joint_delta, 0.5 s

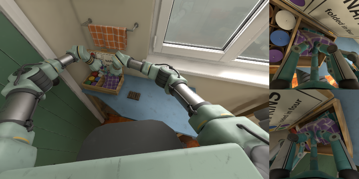R joints 73 1 -77 62 -146 73 32, 670 110 123, 44 32 -84, -86 -9 -49, 1, tips 0 -9 145, 9 5 145, -6 2 145. L joints 81 28 -88 53 -98 73 -50, 695 180 121, 22 -39 -89, 60 -67 44, 0, tips 0 6 148, 8 -6 149, -6 -1 147. Torso joints 376. Base. Head -6 52. Camera 103 -6 623, 61 -6 -79, -10 -100 0

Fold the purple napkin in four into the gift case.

R494497496489498495495501t500514492i482490488m516492489 L495493496488495495501519t500481489i474517481m522510484 B500500500
